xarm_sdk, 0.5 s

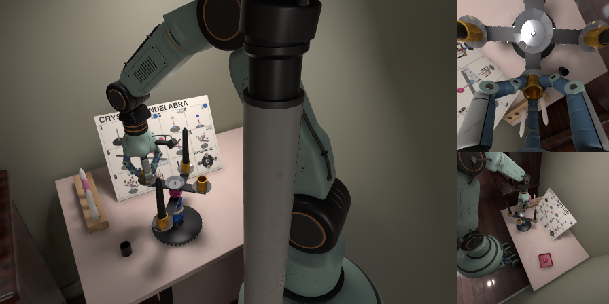R 423 98 209, -5 -5 -100, -15 99 -4, 24, tips 0 -20 145, 18 9 145, -17 10 144. Base. Camera -165 403 769, 54 -59 -59, -70 -71 7
arm.set_servo_cartesian([422.9, 97.8, 208.7, -177.4, -3.1, -171.5])
arm.set_gripper_position(143)
arm.move_thumb(0.0, -19.9, 144.8)
arm.move_index(18.3, 9.3, 145.4)
arm.move_middle(-16.8, 9.9, 144.4)
base.move(0.0, 0.0, 0.0)

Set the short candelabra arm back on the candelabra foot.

arm.set_servo_cartesian([422.7, 98.1, 209.0, -177.4, -3.4, -171.6])
arm.set_gripper_position(219)
arm.move_thumb(0.0, -27.6, 145.1)
arm.move_index(24.5, 13.2, 145.9)
arm.move_middle(-23.1, 13.4, 145.3)
